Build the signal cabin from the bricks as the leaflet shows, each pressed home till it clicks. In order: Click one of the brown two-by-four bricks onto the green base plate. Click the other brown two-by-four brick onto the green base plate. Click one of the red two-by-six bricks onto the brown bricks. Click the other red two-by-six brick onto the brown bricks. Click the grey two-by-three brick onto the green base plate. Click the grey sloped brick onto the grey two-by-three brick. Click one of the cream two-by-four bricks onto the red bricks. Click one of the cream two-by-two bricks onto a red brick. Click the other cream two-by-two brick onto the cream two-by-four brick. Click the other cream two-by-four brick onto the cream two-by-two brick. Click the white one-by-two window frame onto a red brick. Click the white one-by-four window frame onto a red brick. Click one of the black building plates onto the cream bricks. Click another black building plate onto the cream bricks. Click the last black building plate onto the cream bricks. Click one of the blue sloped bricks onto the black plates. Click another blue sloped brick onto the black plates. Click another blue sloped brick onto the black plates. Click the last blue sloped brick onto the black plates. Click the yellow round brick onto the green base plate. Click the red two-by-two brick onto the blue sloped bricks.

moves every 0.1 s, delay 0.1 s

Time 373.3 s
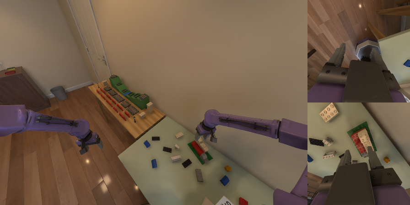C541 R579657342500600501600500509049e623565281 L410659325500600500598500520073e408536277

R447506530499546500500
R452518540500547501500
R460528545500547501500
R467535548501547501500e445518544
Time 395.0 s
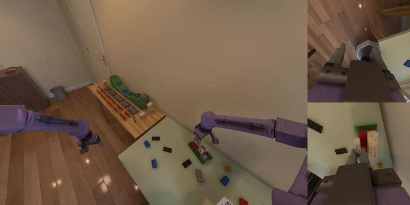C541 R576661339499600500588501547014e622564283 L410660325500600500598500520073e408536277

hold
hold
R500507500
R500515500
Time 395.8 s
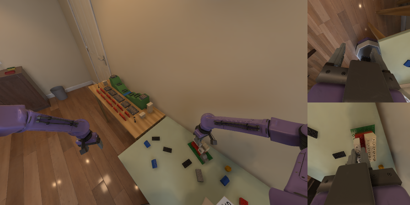C541 R579666341500600500591500541014e620566285 L410660325500600500598500520073e408536277

R500513500
R501508499
R501505499500500500500
R500504499
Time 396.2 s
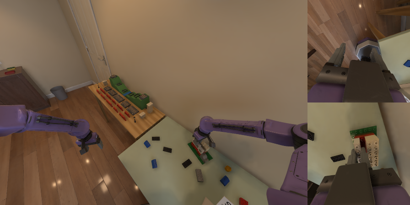C541 R579673341500600500591500541014e619568287 L410660325500600500598500520073e408536277

R500503499
hold
hold
R499501499
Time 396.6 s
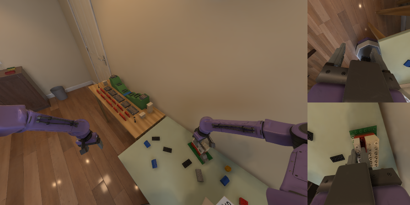C541 R579673341500600500591500541014e619568287 L410660325500600500598500520073e408536277

R499501498
hold
R499502499
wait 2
R500505500
R500508500
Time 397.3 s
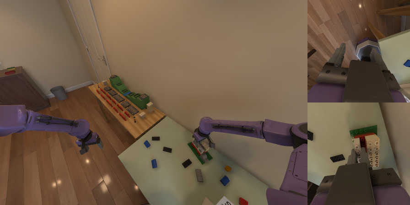C541 R579674341500600500591500541014e619568288 L410660325500600500598500520073e408536277

R500512500
R500515500
R500514500
R500513500
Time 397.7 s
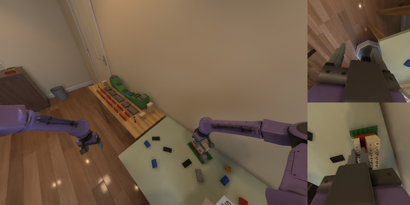C541 R579675342500600500591500541014e619568289 L411660326500600500598500520073e408536278

R500510500
R500506500
R500504500
R500502500
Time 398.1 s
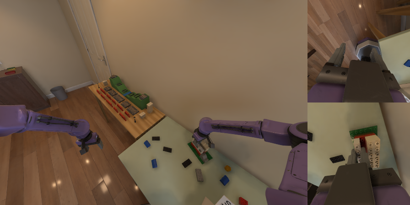C541 R579675342500600501591499541014e619568289 L410660326500600500598500520073e408536278

hold
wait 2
R500500501500500500500
hold
hold
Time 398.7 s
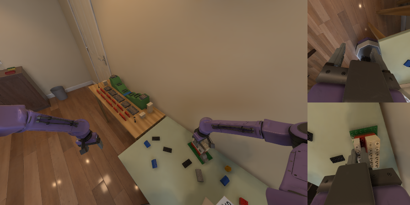C541 R579674341500600501591500541014e619568288 L410660325500600500598500520073e408536277

R500500500
R500500500500500500510
R500500500500500500506
hold
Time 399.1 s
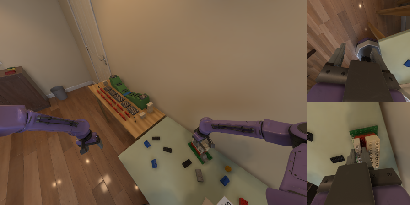C541 R579674341500600501591500541024e619568288 L410660325500600500598500520073e408536277

hold
hold
R499493499
R498484499
R484476502499501500500
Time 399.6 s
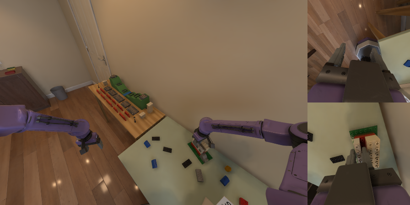C541 R579674341500600501591500541020e619568288 L410660325500600500598500520073e408536277

R467473507499503500500
R446479512500506500500e470486528
R432489517500509500500e457490538
R424505520500513500500e445499545
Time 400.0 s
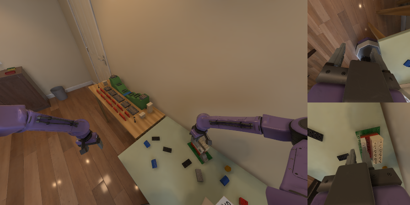C541 R570667343500600500592500538020e615564291 L410660325499600500598501520073e408536277

R423518522500515500500e435507547
R423528523500516501500e430516544
R423532523500517501500e430524537
R422532523501517501500e429529530
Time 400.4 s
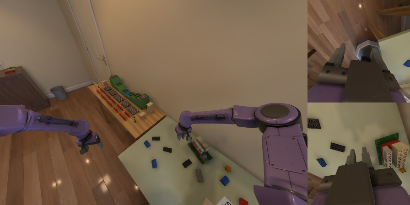C541 R548670349501600500597499525020e597564304 L410660325500600500598500520073e408536277

R422531523501516501500
R426527521501514501500
R431523520501511501500
R443519516
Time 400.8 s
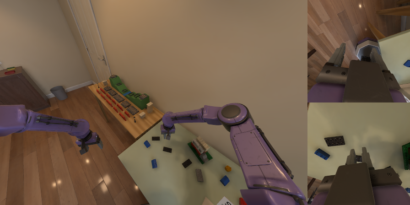C541 R524680356501600499600500507020e574574313 L410660325500600500598500520073e408536277

R456514513501504501500
R472509508
R486505505
hold
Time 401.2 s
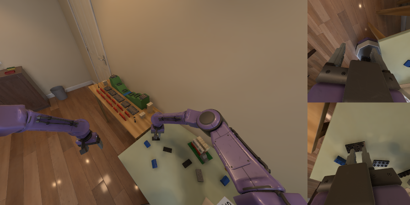C541 R508685360500600499600500501020e559582314 L411660325500600500598500520073e408536277

hold
hold
hold
R500500500500500500540
R500500500500500500540
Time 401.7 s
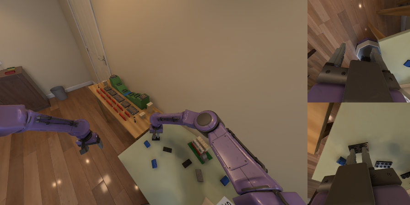C541 R507685361500600500600500501020e558583313 L410660325500600500598500520073e408536277

R500500500500500500540
R500500500500500500523
hold
hold
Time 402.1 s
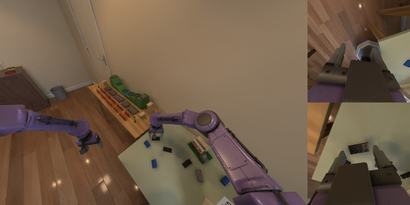C541 R507685361500600500600500501082e557583313 L410660325500600500598500520073e408536277

R500503499
R500510498500499500500e500509499
R500517497e498513498
R500519498e496516498
R500516499e496513498
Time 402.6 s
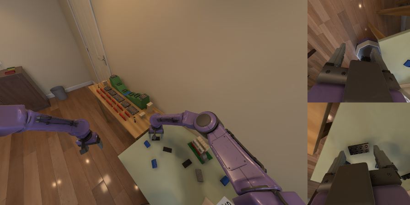C541 R507687361500600500600500501082e557585313 L410660325500600500598500520073e408536277

R500510500
hold
hold
hold
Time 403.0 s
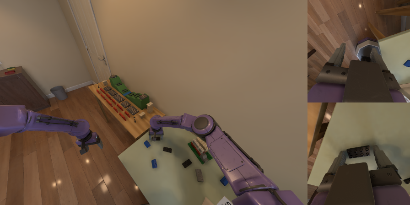C541 R507692360500600500600500502082e556588313 L410660325500600500598500520073e408536277

hold
R500500499
hold
hold
R500500500
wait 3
R500500500500500499460
R500500500500500499460
R500500500500500500460
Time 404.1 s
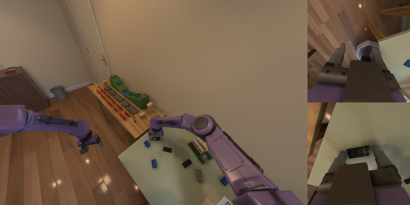C541 R507692360500600500600500502073e556588313 L410660325500600500598500520073e408536277

R500500500500500500490
R503496499500500500490
R507488498500500500490
R518479497500499500500
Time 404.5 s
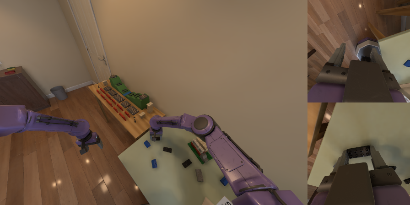C541 R507692360500600500600500502063e556588313 L410660325500600500598500520073e408536277

R534474494500496500500
R552470492500493500500e553465501 Le500500500
R566467490500490500500e566464495
R574464490499488500500
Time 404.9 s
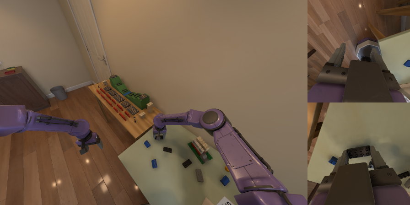C541 R515685359500600501600500505063e566579314 L411660325500600500598500520073e408536277

R578463490499486500500
R579463491499485499500e570473475
R580465492499484499500
R581469490499485499500
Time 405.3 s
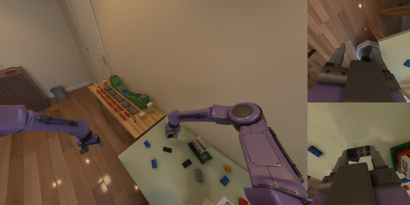C541 R538674356500600501598500519063e587569309 L410660325500600500598500520073e408536277

R583476487499485500500
R581486483499487500500e559498457
R575495480499488500500e553506457
R563504480499491499500
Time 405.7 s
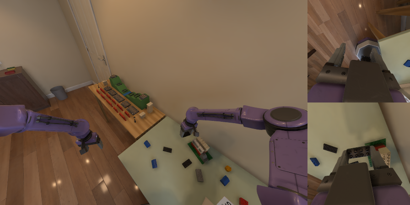C541 R560666354500600501595500532063e607564298 L410660325500600500598500520073e408536277

R548510483
R531512487
hold
R507504497
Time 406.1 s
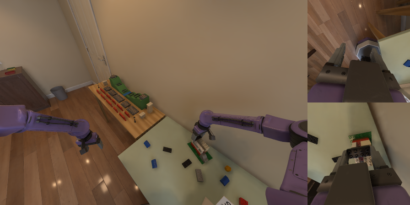C541 R579667348500600500591500541063e618567288 L410660325500600500598500520073e408536277

hold
hold
hold
R501503500
R501505501
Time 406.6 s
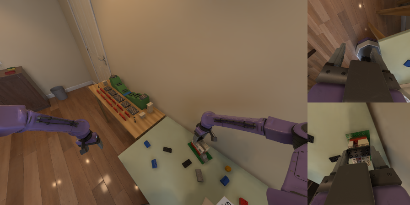C541 R582668347500600500591500541063e619568287 L410660325500600500598500520073e408536277

R500507501
R500507501
hold
hold
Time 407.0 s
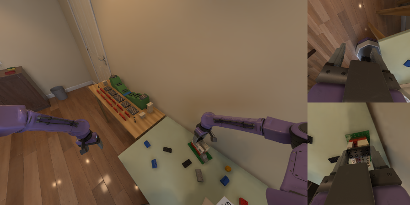C541 R583670347500600500591500541063e619568288 L410660325500600500598500520073e408536277

hold
hold
R499501500
R499500500500501500500
R499501500
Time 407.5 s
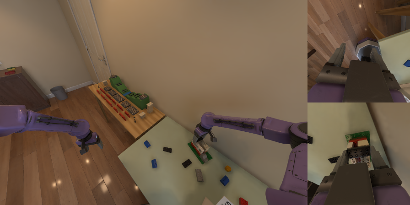C541 R582670348500600500591500541063e619568288 L410660325500600500598500520073e408536277

R499502500
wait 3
R500505500
R500508500
R500512500
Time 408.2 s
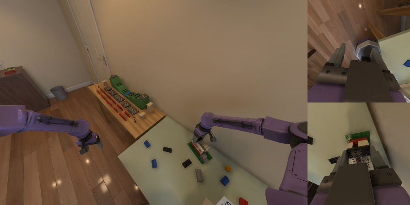C541 R582670348500600500591500541063e618568288 L410660325500600500598500520073e408536277

R500516500
R500516500
hold
R501509500
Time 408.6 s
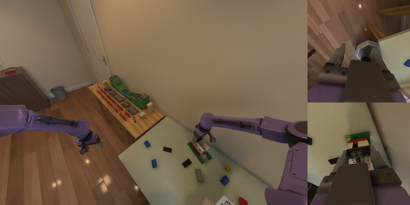C541 R582672349500600501591499541063e618569290 L411660326500600500598500520073e408536278

R501505500
R501503500
R500502500
hold
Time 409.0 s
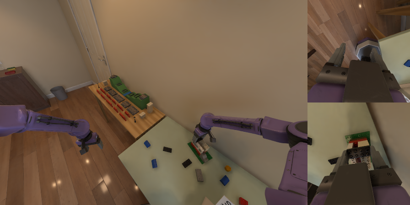C541 R582671348500600500591499541063e618568289 L410660325500600500598500520073e408536278

hold
hold
R500500500500500500500
hold
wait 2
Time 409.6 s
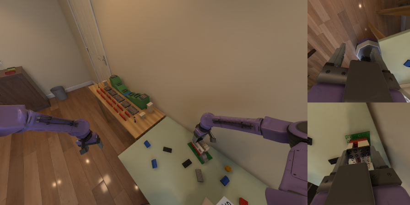C541 R582671348500600500591499540063e618568289 L410660325500600500598500520073e408536277

R500500500500500500510
R500500500500500500505
hold
R499493500
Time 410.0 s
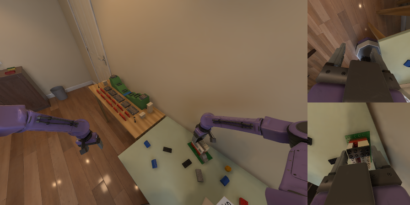C541 R582671347500600500591499540068e618568289 L410660325500600500598500520073e408536277

R497484500
R485477498500505501500
R469475495500510501500
R450483492500518500500e483486515
